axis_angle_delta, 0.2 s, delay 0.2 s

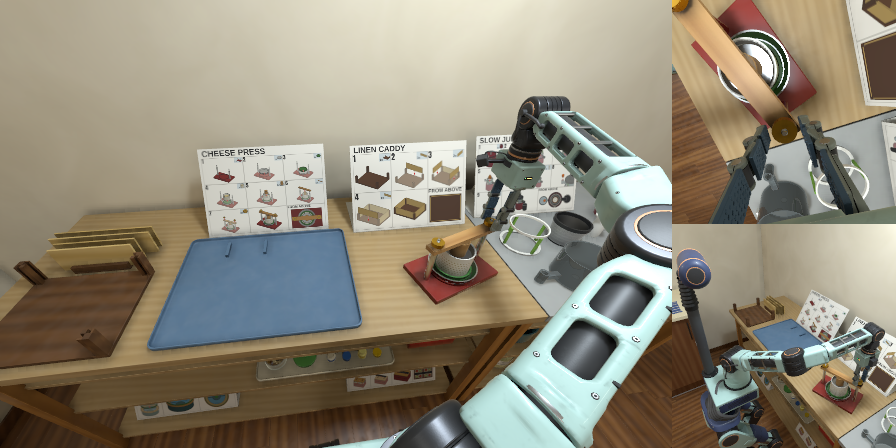R 522 -376 179, 0 -1 -100, 100 -7 0, 42. Base. Head -7 40. Camera 5 125 632, 77 -9 -64, -12 -99 0

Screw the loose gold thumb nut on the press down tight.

position: 0.1 0.0 -0.1; rotation: 0.00 0.00 1.00 49.5
